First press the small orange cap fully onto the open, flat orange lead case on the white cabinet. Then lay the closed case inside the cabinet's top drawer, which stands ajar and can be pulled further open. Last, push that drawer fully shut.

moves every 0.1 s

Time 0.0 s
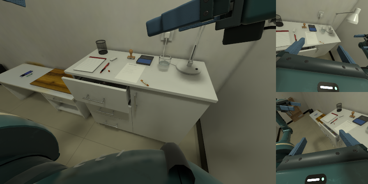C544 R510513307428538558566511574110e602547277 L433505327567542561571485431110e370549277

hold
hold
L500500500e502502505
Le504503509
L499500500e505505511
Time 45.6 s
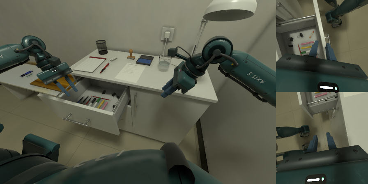C544 R523576325454587514528500596030e603555274 L418586333538590477435508424026e370541277

L461505488501482497500
L462509489502483497500e492507461
L464515490502483497500e494508463
L468519492502483497500e496507467
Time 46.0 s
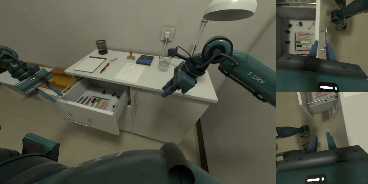C544 R523576325454588514528500596030e603555274 L402591328547588490458512410026e365543260

L477521495501485498500e498504475
L487522497500489498500e499502485
L494526499500494499500e500500494
L498529500e500500499
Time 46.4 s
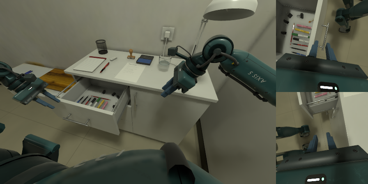C544 R523576325454588514529500596030e603555275 L397601327550587497471514405026e365544253

L500527501e500499503
L500522500e500500503
L500512500
hold
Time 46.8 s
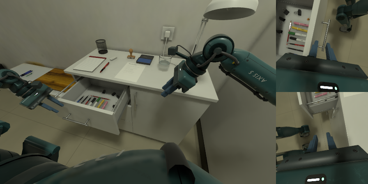C544 R523575325454588514529500596030e603554275 L397608327550587497470514406026e365544255

hold
hold
L502501506504500500500
L504502514508500500500
L507503522510500500500
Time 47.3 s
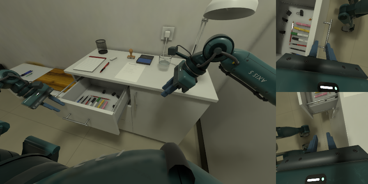C544 R523575326454588514529500596030e603555275 L398608330550587501470519406025e365544255

L510504533511499500500
L512505542511499499500
L513505546510499499500
L514505548510499499500
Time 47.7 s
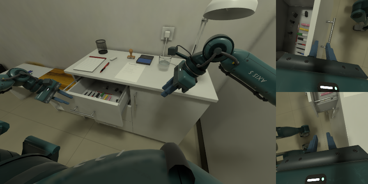C544 R523575326454588514528500596030e603555275 L402610343551585513471531410026e366543264

L515506548510499499500
L514506547510499499500
L514504548511499499500e512495535
L514505546510499500500e513495534
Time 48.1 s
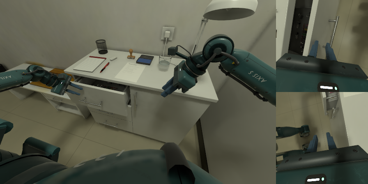C544 R523576326454588514529500596030e603555275 L409612365553580528473547416026e370543279

L513505543510499500500e513497532
L510504537510499499500e512500525
L508503531510498499500
L506502523510498499500
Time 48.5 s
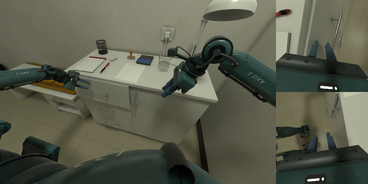C544 R523576325454588514529500596030e603555275 L414614381553575540475559423026e375542290

L504502516509499499500
L503501510506499499500
L502500506
L502500506
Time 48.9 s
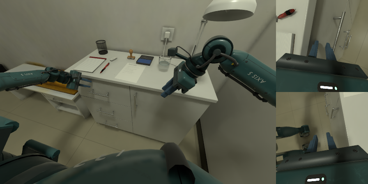C544 R523576326454588514529500596030e603555275 L416615385554570547477566428025e376544291

L502500506500500500500
hold
hold
hold
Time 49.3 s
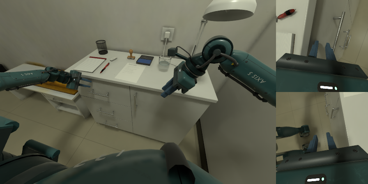C544 R523576326454587514528500596030e603555275 L416615385554570546477565428025e376544292

hold
hold
hold
hold
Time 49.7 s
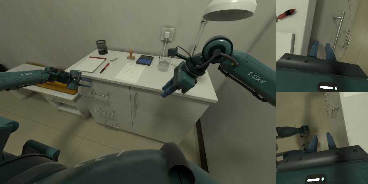C544 R523576326454588514528500596030e603555275 L416615385554570546477565428025e376544292

hold
hold
hold
hold
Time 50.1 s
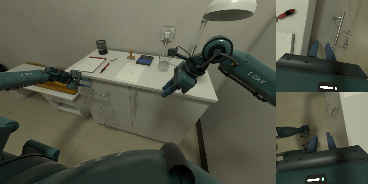C544 R523576326454588514528500596030e603555275 L416615385554570546477565428025e376544292

hold
L498494502
L493486497
L487474490
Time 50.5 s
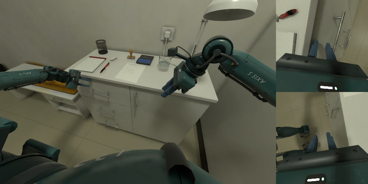C544 R523576325454588514529500596030e603555274 L414612384554570547477566428026e375543289

L485469482
L483467481
L484468482500500499500
L487474485
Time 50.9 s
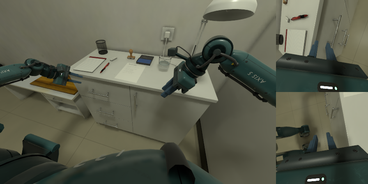C544 R523576325454588514528500596030e603555274 L407599377553570547477566428026e370542278

L491480489
L496489495
L499497498
hold
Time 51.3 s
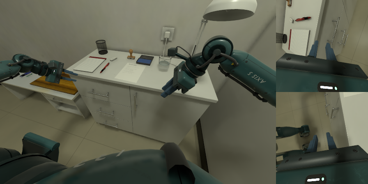C544 R523576325454588514528500596030e603555274 L405593374554570547477566428026e368542273

hold
hold
hold
hold
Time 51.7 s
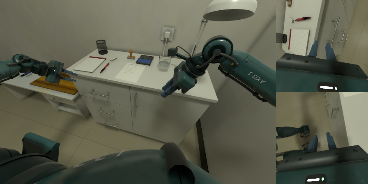C544 R523576325454588514528500596030e603555274 L405593374554570547477566428026e368542273

hold
hold
hold
hold
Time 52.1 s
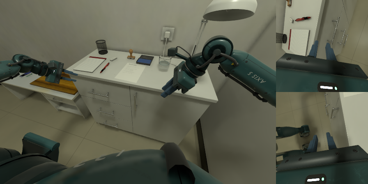C544 R523576325454588514528500596030e603555274 L405593374554570547477566428026e368542273

hold
hold
hold
hold
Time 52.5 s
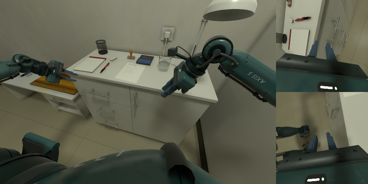C544 R523576325454588514528500596030e603555274 L405593374554570547477566428026e368542273

hold
hold
hold
hold
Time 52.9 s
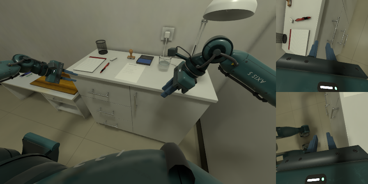C544 R523576325454588514528500596030e603555274 L405593374554570547477566428026e368542273

hold
hold
hold
hold
